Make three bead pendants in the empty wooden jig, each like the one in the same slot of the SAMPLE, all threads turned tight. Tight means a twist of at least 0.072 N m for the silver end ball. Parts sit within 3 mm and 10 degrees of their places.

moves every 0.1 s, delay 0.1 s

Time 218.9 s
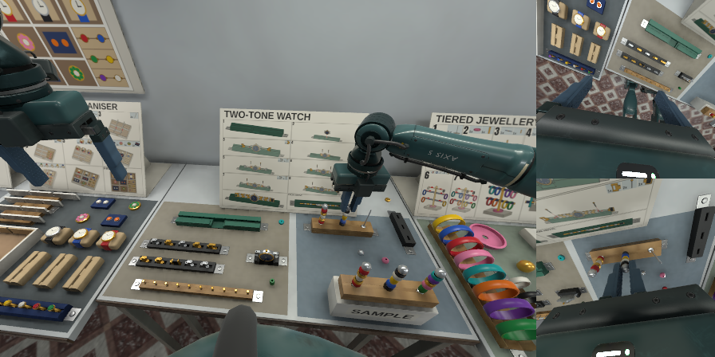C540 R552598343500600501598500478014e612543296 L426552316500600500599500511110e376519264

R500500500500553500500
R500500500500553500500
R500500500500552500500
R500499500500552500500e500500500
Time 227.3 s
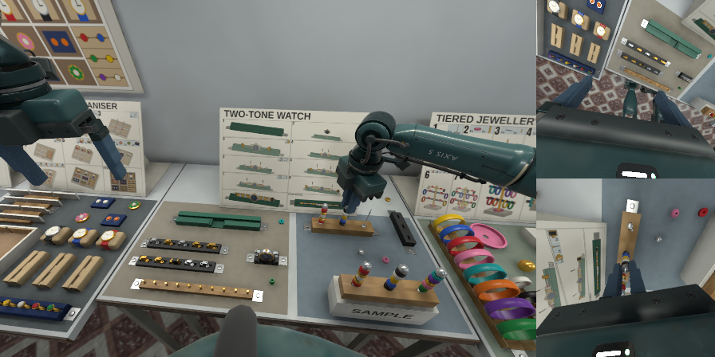C540 R550602342500600501523501403014e610549296 L424556314500600500599500512110e375524262

R500500500500507500500e501495500
R500500500500506500500
R500500500500504500500
R500500500500503500500
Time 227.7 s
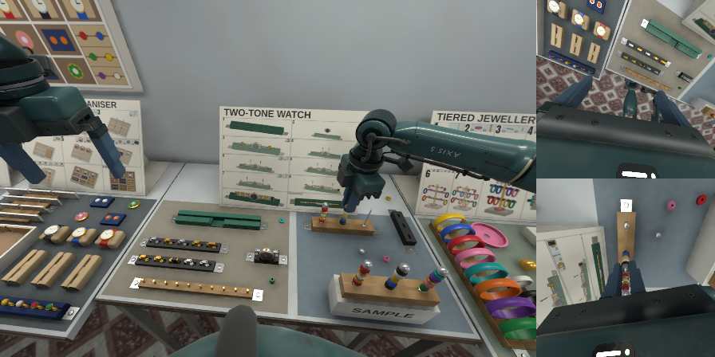C540 R550601342500600501514501401014e610547296 L424555314500600500599500512110e375523262

hold
hold
R500500500500503500500
R500500500500506500500
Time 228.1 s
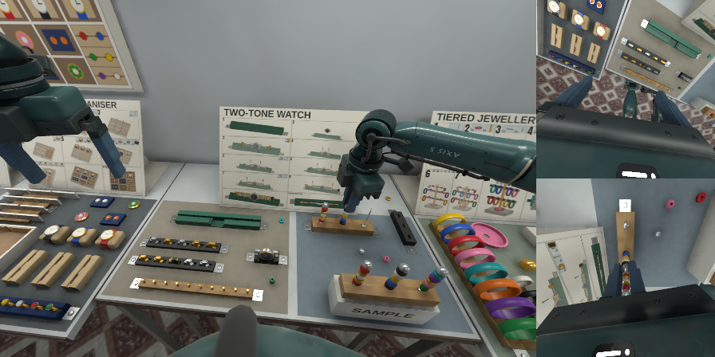C540 R550602342500600501512501401014e610547296 L424555314500600500599500512110e375523262

R500500500500507500500
R500500500500506500500
R500500500500505500500
R500500500500505500500
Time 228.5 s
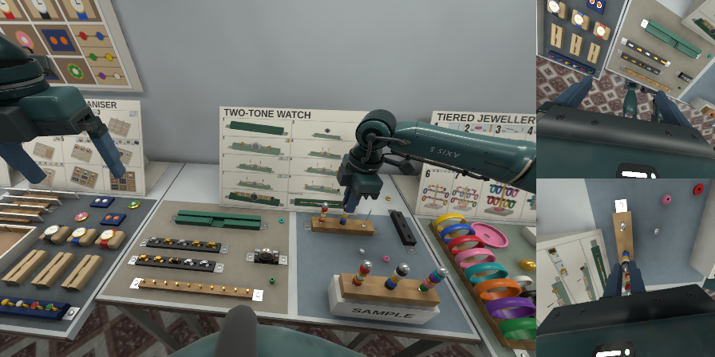C540 R550602342500600501503501400014e610547296 L424556314500600500599500512110e375523262

R500500500500505500500
R500500500500504500500
R500500500500503500500
R500500500500503500500
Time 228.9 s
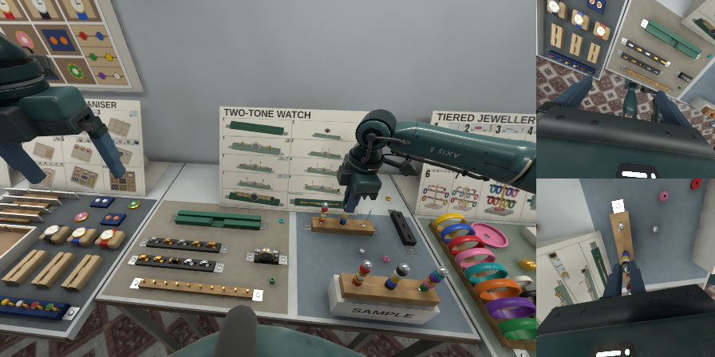C540 R550602342500600501497501400014e610547296 L424556314500600500599500512110e375523262

hold
hold
R500500500500500500515
hold
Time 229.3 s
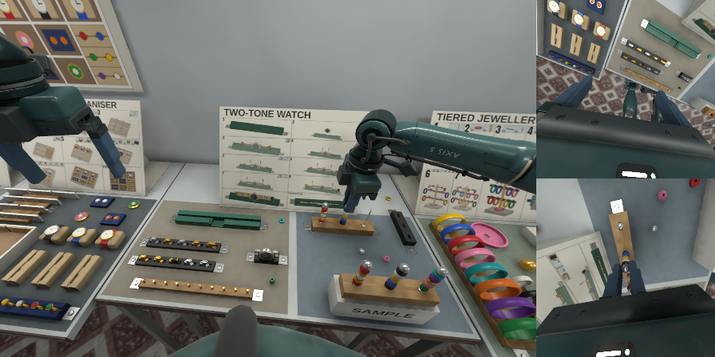C540 R550602342500600501496501400014e610547296 L424556314500600500599500512110e375523262

hold
hold
R500498500
R498491499
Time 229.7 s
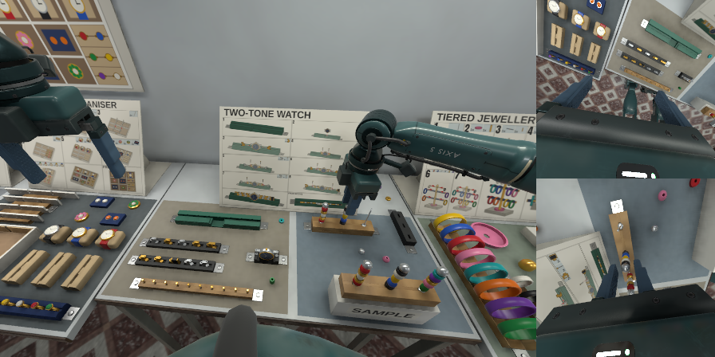C540 R550601342500600501496501400029e610547296 L424556314500600500599500512110e375523262

R494484495500498500500
R482485486500493500500
R469491476500489500500
R460496470500483500500
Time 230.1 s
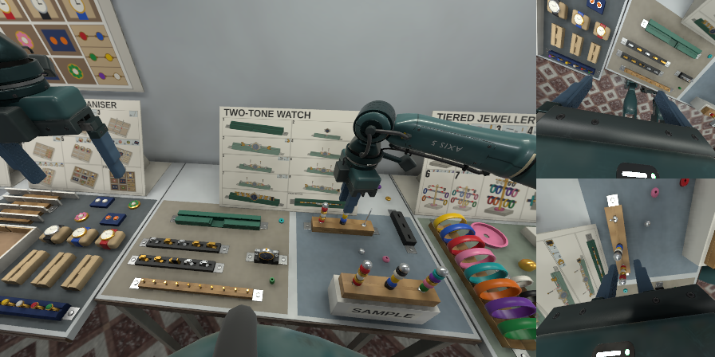C540 R542596336500600501505501400029e608545298 L424556314500600500599500512110e375523262

R457499467500478500500
R456500466499476500500
R456500467499476500500
R456500467500476500500
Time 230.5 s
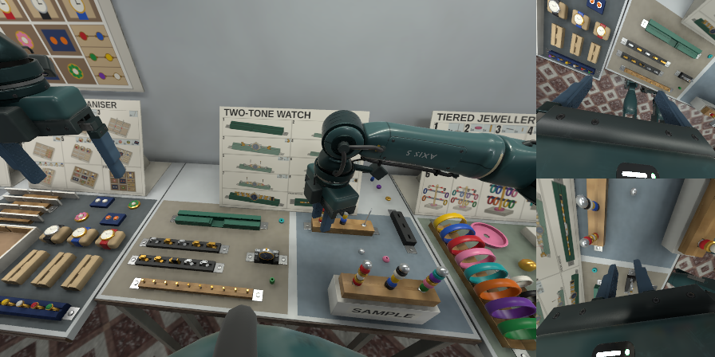C540 R523595321500600501539501408029e597546307 L424556314500600500599500512110e375523262

R456502467500476500500
R458510468499477501500
R463520471499479501500
R474531480500485500500e473514508
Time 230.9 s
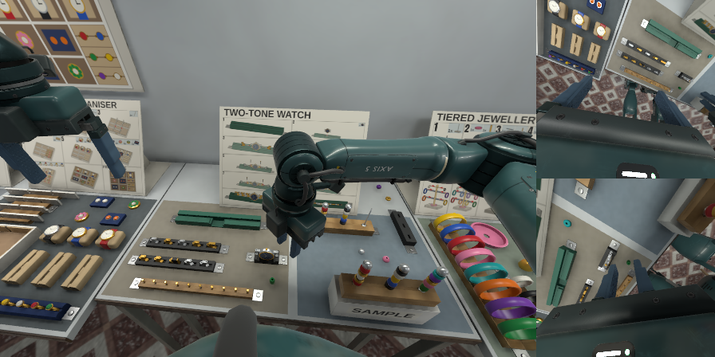C540 R505600307500600500568500427029e580549314 L424556314500600500599500512110e375523262

R485538489500492500500e485516503
R493534495
R498523498500499501500
R500511500
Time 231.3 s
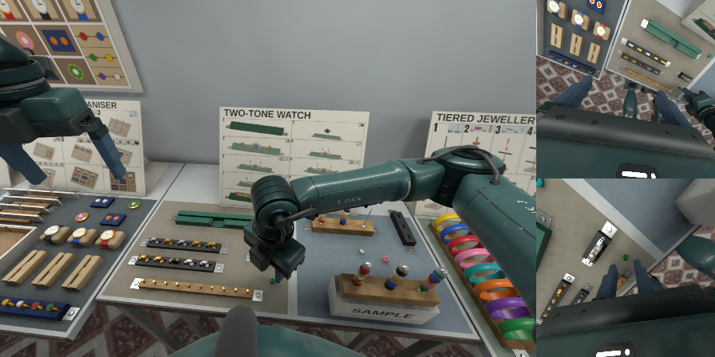C540 R501614304500600500574500432029e575556315 L424556314500600500599500512110e375523262

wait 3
R500500500
hold
hold
R500509500
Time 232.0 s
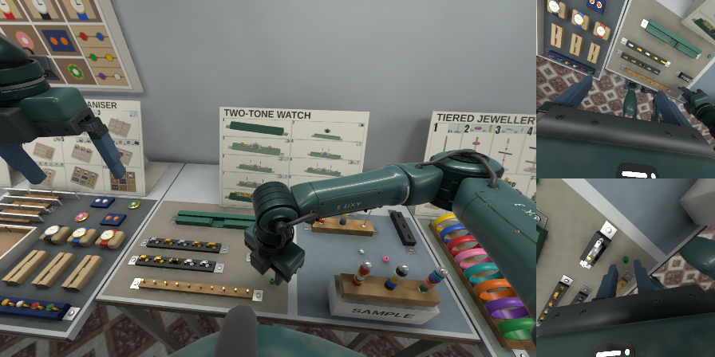C540 R501615304499600500574501432029e576556315 L424556314500600500599500512110e375523262

R500518500500500499500
R500520500
R500517500
R501510500
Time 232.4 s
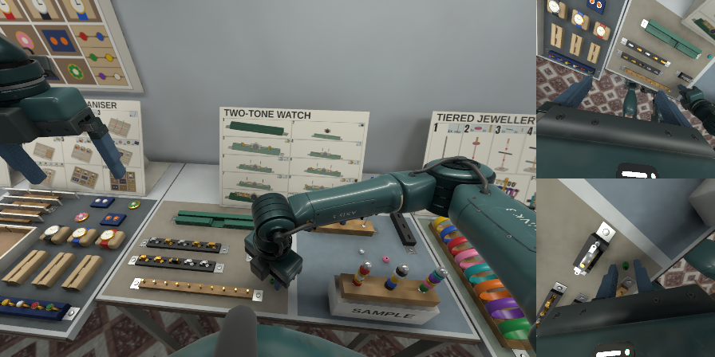C540 R501623304500600500574500432029e575560314 L424556314500600500599500512110e375523262

hold
R500500500
hold
R500500500500500500480
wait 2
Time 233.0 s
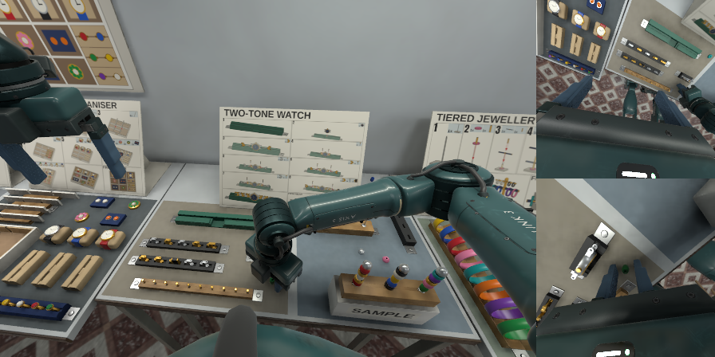C540 R501623304500600500574500432024e575561314 L424556314500600500599500512110e375523262

hold
hold
hold
R500498500500500500497
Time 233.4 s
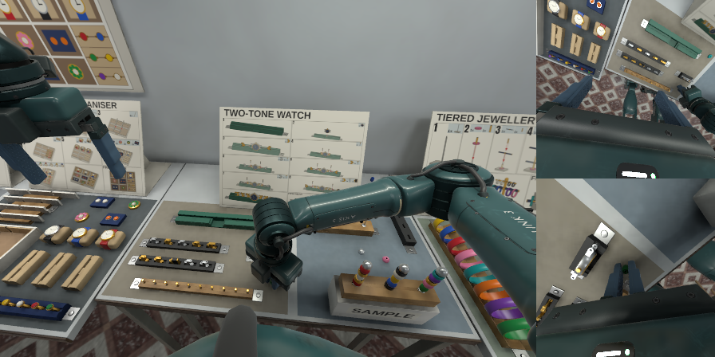C540 R501623304500600500574500432011e575561314 L424556314500600500599500512110e375523262

R500490500
R500479501
R501466501
R504456503500501500500
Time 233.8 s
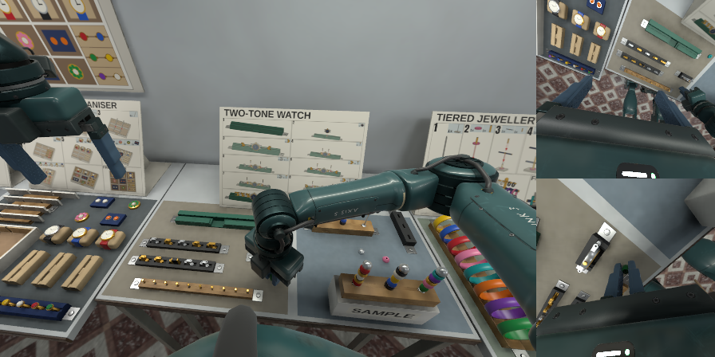C540 R501615304500600501574500432011e576557315 L424556314500600500599500512110e375523262

R515455508500502500500
R527460515500503500500
R538474522500504500500
R545487526499504500500
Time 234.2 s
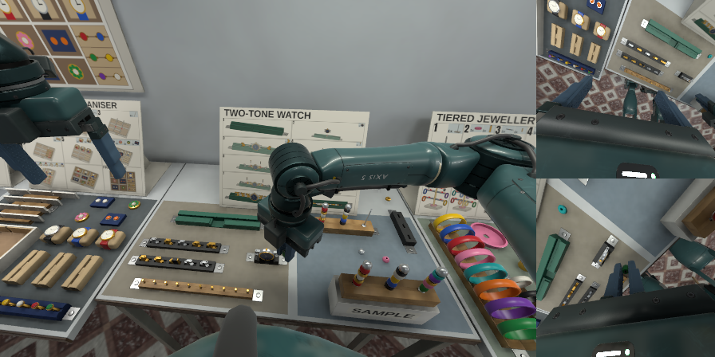C540 R512598310500600501570501429011e587548312 L424556314500600500599500512110e375523262

R549496527499504500500e546493475
R549499527500504500500
R549500527500504499500
R549501528500504499500
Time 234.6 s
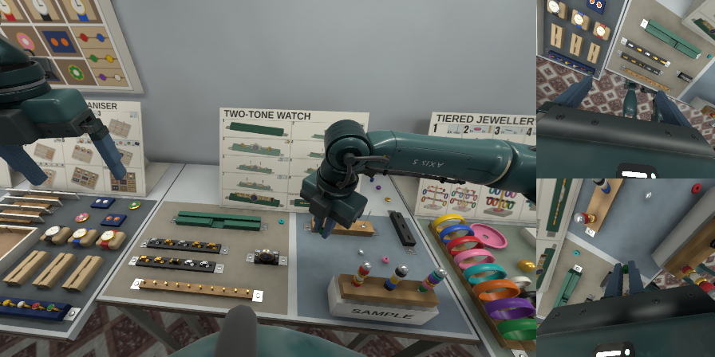C540 R533597323500600500566500425011e605546300 L424556314500600500599500512110e375524262

R549501528500504500500
R548500527501504500500
R545500526501503499500
R541500524500502499500
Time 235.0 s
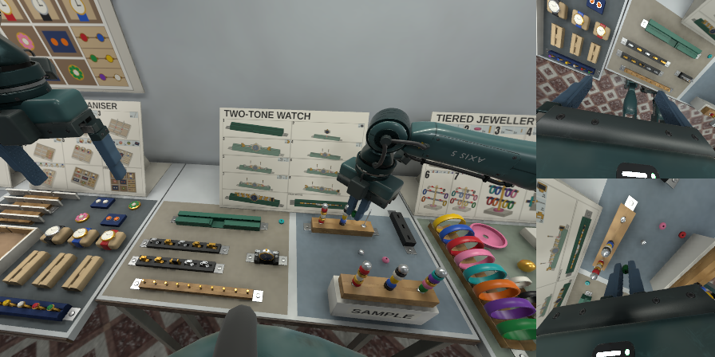C540 R554597335500600501562501421011e615546290 L424556314500600500599500512110e375524262

R532500518
R521500512
R510500506
hold
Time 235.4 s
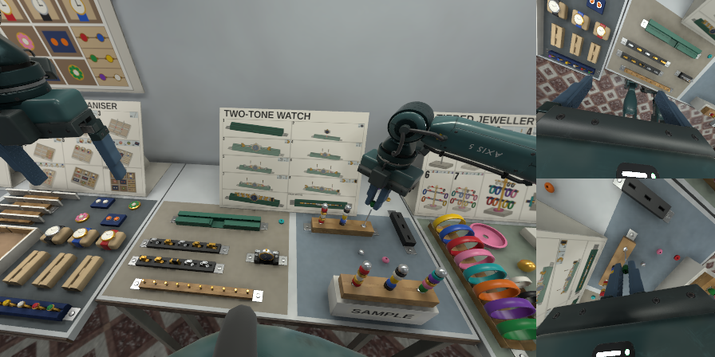C540 R564597341500600500561500421011e618546287 L424556314500600500599500512110e375524262

hold
hold
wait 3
R500505500
R500510500501501501500
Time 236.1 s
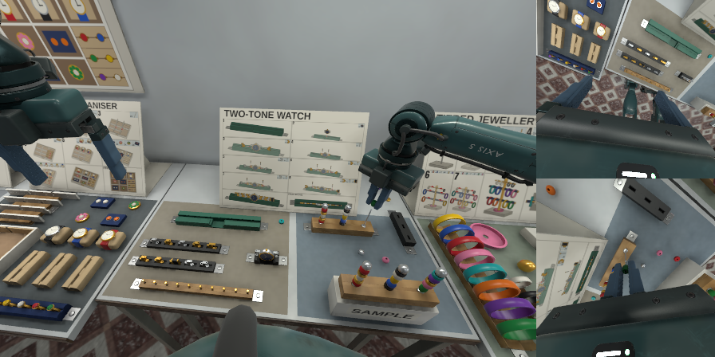C540 R564597341500600501561500421011e618546287 L424556314500600500599500512110e375524262

R501512500
R501512500500500500500
R500515500
R500520500
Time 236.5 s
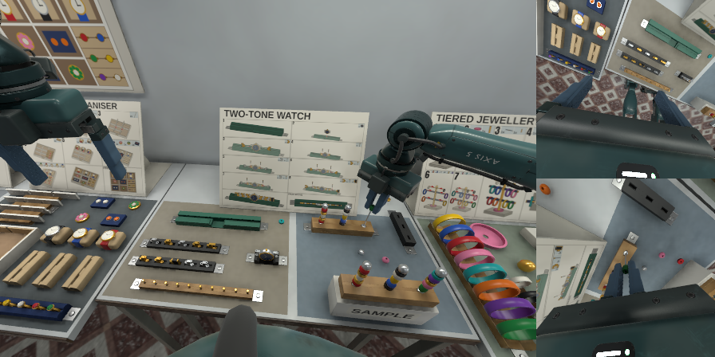C540 R564603341500600501561501421011e618548287 L424556314500600500599500512110e375524262

R500526500e499504501
R500528500
R500523500
R500517500
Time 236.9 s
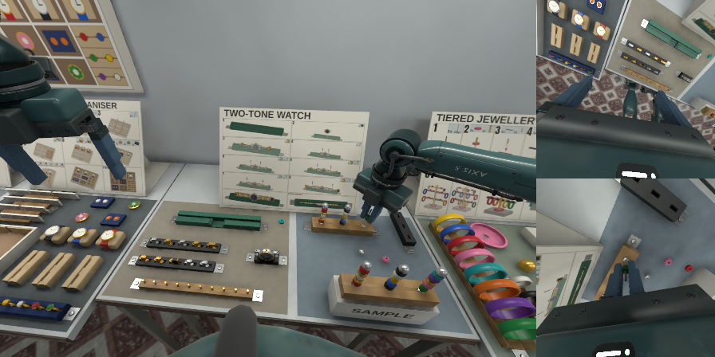C540 R564613341500600501561501421011e618550287 L424556314500600500599500512110e375523262

R500509500
hold
hold
R500500500500500500518
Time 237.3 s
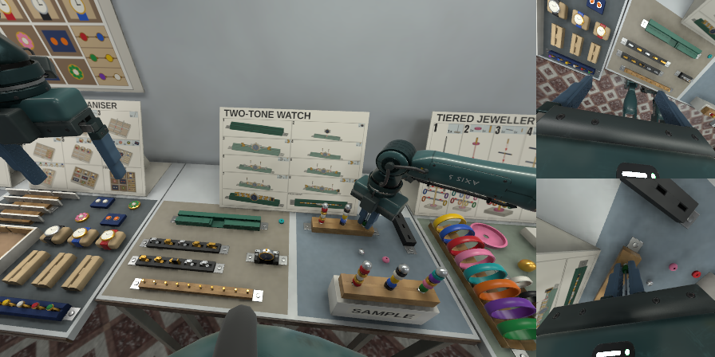C540 R564617341500600501561501421011e617551287 L424556314500600500599500512110e375523262

hold
hold
hold
R499499499
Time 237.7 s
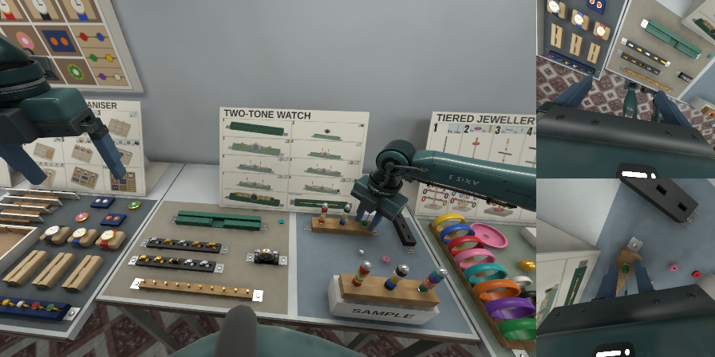C540 R564617341500600501561501421029e617551287 L424556314500600500599500512110e375523262

R496496496
R491493492500499500500
R484495484500496500500
R481498476500494500500
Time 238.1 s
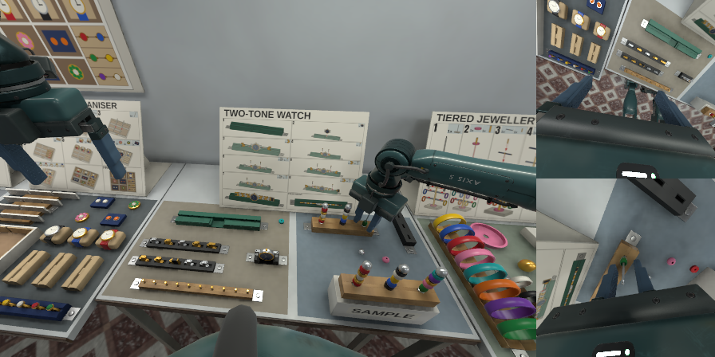C540 R560615337500600501563501422029e617550287 L424556314500600500599500512110e375523262

R496500468500493500500
R515501464500492500500
R525501469500492500500
R527500476499494500500
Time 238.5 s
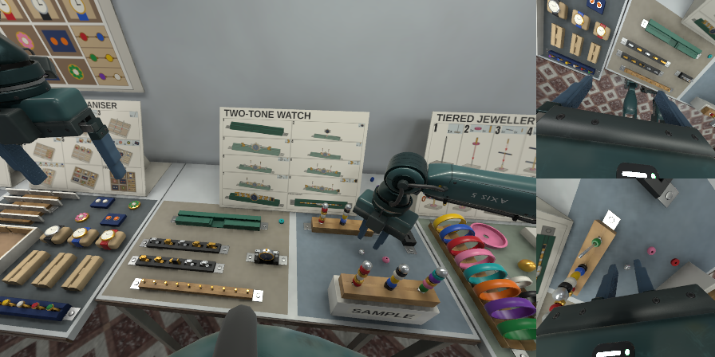C540 R564615323500600502571501430029e624549277 L424556314500600500599500512110e375523262

R522500484499497500500
R515500490
R508500495500499500500
hold
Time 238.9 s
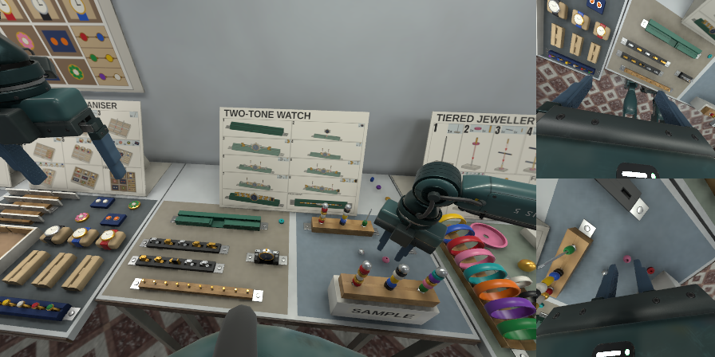C540 R571615318500600501574501432029e628547269 L424556314500600500599500512110e375523262

hold
hold
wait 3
R500509500
R501517500
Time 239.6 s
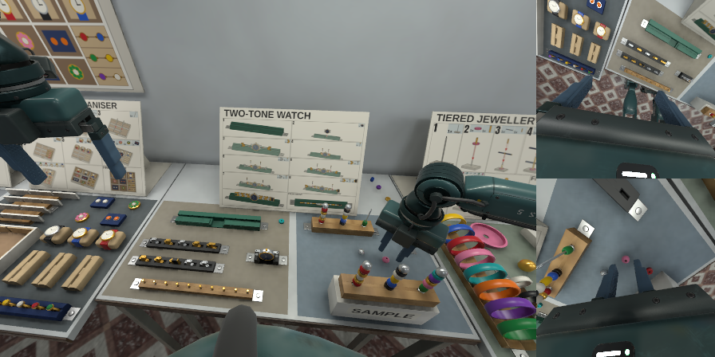C540 R571615318500600501574501433029e628548269 L424556314500600500599500512110e375523262

R501520500
R500517500
R500510500
hold
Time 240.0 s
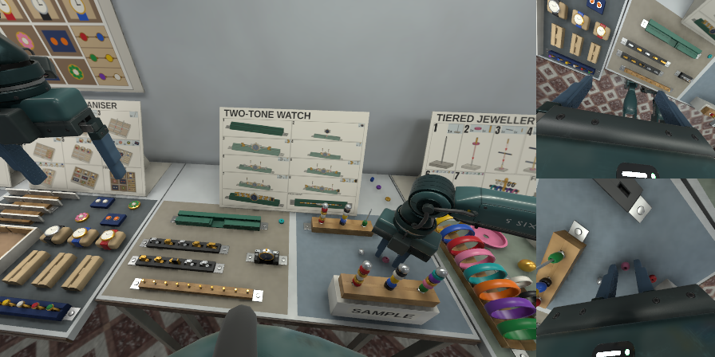C540 R571623318500600501574501433029e627549270 L424556314500600500599500512110e375523262

hold
hold
R499500500499500500482
hold
R500500501500500500500
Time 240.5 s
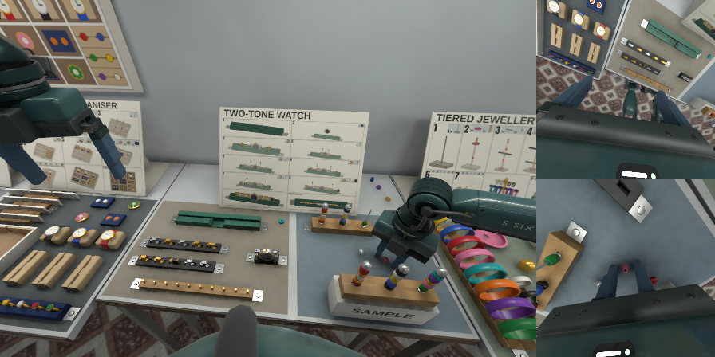C540 R571624318500600500574500433022e627550271 L424556314500600500599500512110e375523262

hold
hold
hold
R500495499500500500495
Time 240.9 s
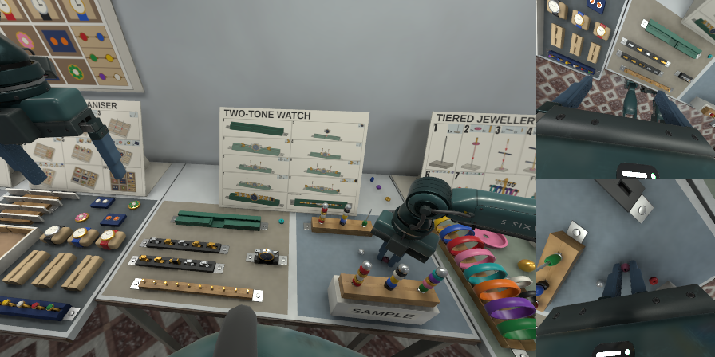C540 R571624318500600501574501433015e627550271 L424556314500600500599500512110e375523262

R500485499
R500472501
R499460503
R497455511
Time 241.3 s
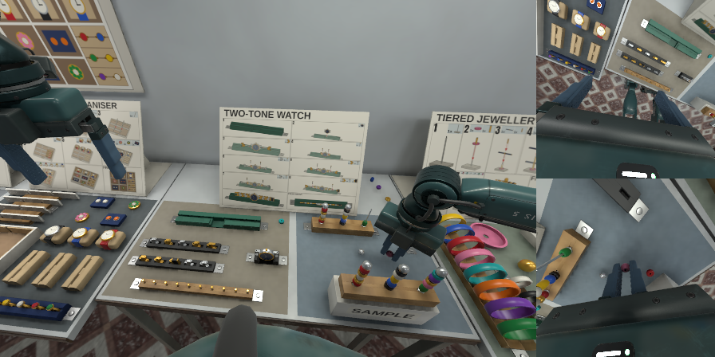C540 R571612319500600501574501433015e628547269 L424556314500600500599500512110e375523262

R493457523e493491519
R489467534
R487481541
R488492539
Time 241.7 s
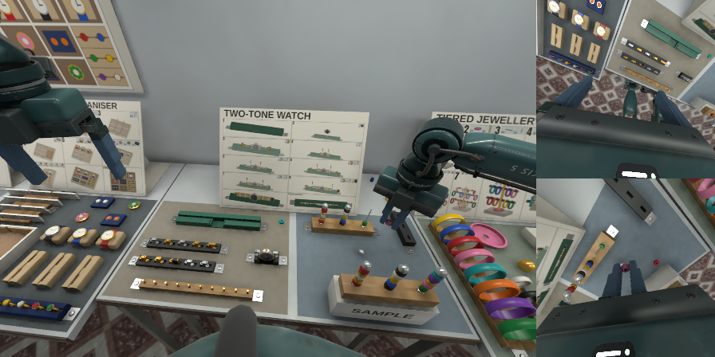C540 R567598332500600500574500433015e623545280 L424556314500600500599500512110e375523262

R491497530
R495500518
R498501507
hold
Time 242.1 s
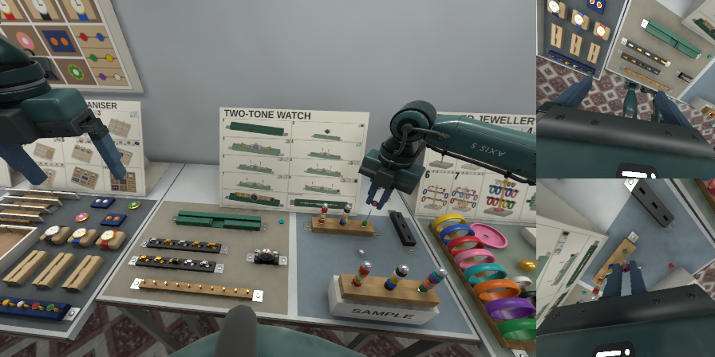C540 R564597341500600500574500433015e618545287 L424556314500600500599500512110e375523262

hold
hold
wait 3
R500505500
R500509500
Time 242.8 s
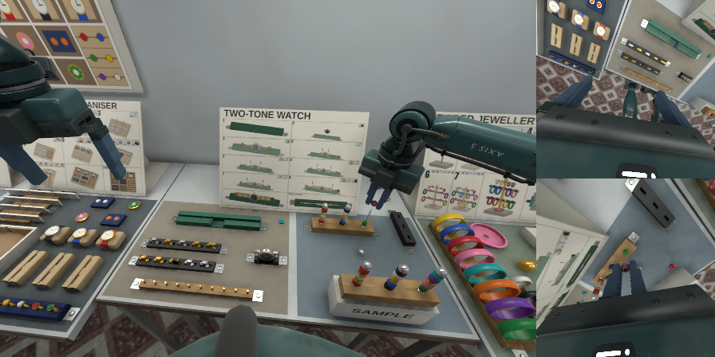C540 R564598341500600501574501433015e618546287 L424556314500600500599500512110e375523262

R500510500
R500510500
R500512500
R500514500
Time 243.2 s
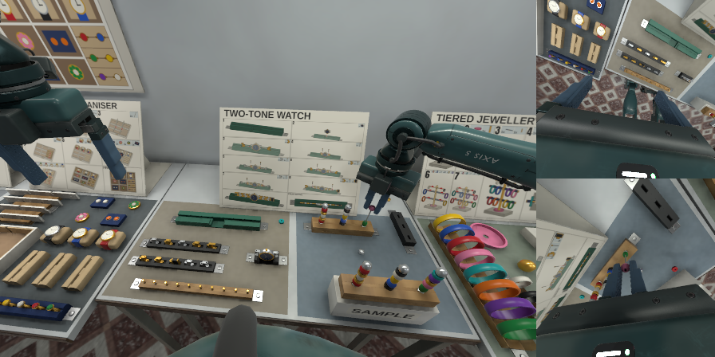C540 R564603341500600501574501433015e618547287 L424556314500600500599500512110e375523262

R500518500
R500522500
R500520500
R500514500
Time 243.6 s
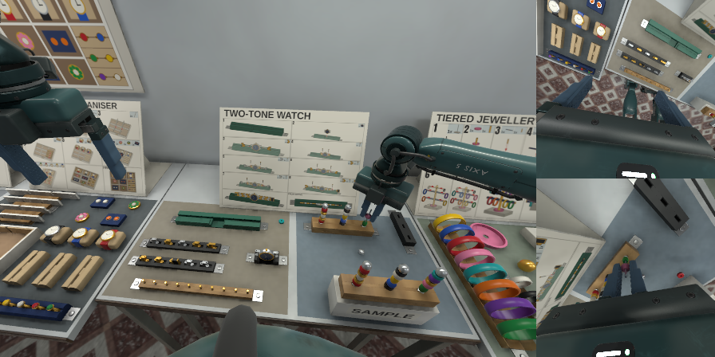C540 R564611341500600500574500433015e618550287 L424556314500600500599500512110e375523262

R500507500
hold
hold
hold
R500500500500500500514
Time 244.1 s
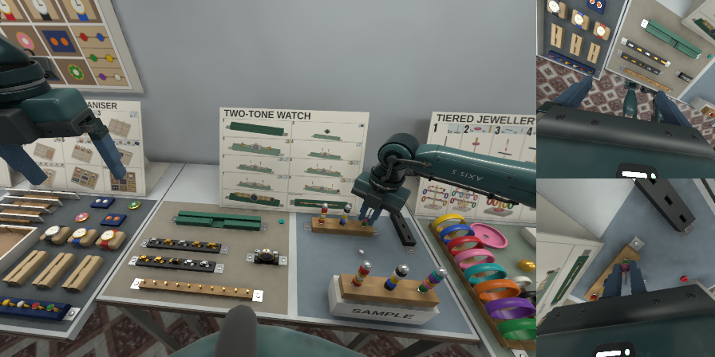C540 R564613341500600501574501433015e618551287 L424556314500600500599500512110e375523262

hold
hold
hold
R500494500500501500500
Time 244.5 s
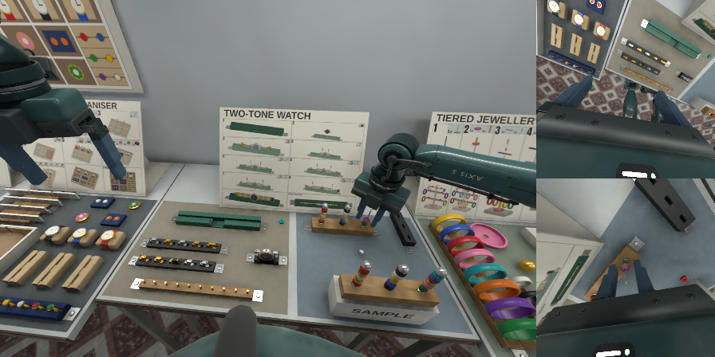C540 R564613341500600501574501433029e618551287 L424556314500600500599500512110e375523262

R500485500500502500500
R501473501500504500500e502489499
R503462502500508500500e502486499
R510464510500516500500e501488500
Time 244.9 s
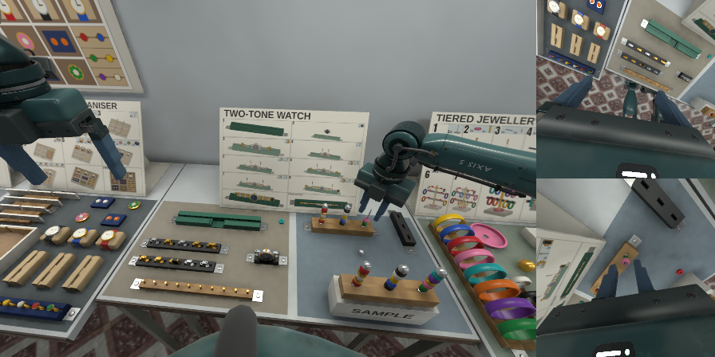C540 R565602341500600501569501428029e618547287 L424556314500600500599500512110e375523262

R522479522500526500500e499493502
R531492530500532500500
R534498532500534500500
R534499532500534500500
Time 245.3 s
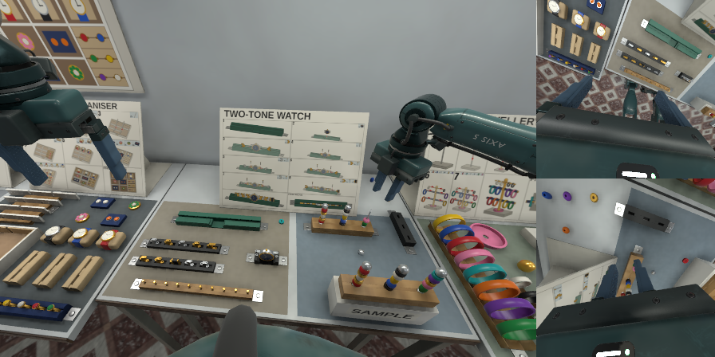C540 R577596353499600501531501405029e617545288 L424556314500600500599500512110e375524262

R534501532500533499500
R533506531500533499500
R532514531501533500500
R527526526501528500500
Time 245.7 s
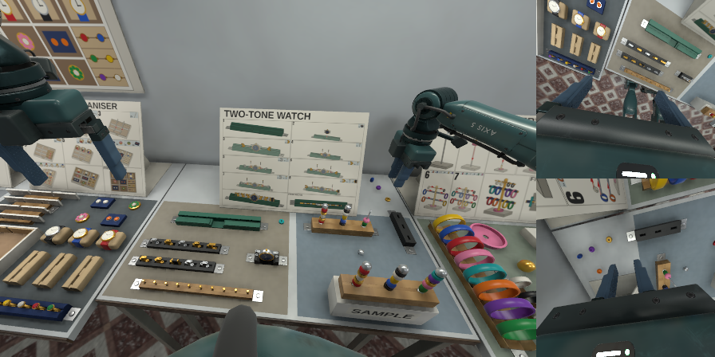C540 R591599366499600500480500402029e613546294 L424556314500600500599500512110e375524262

R518537517500519499500
R509537509500510499500
R503529503501504499500
R500518501
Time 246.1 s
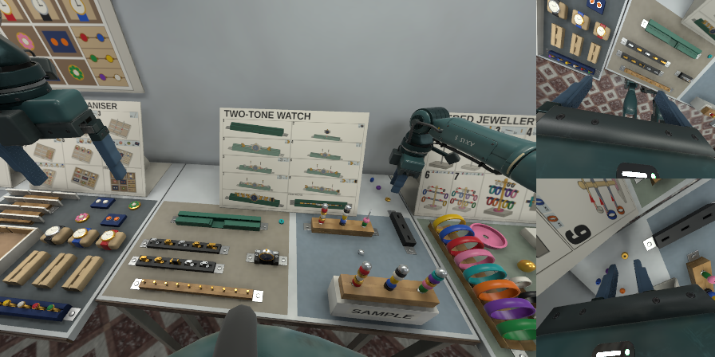C540 R596613371500600500462500408029e609551297 L424556314500600500599500512110e375524262

R500508500
hold
R500500499500500500500
hold
R500500500
